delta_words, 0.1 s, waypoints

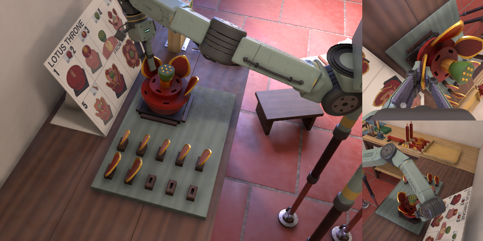R -58 834 933, 26 91 -33, 57 -42 -71, 7. Base. Camera 971, 4 76 64, 100 -5 0

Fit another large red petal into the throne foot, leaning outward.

R down 1 tipnear 1 open 15 B500500500
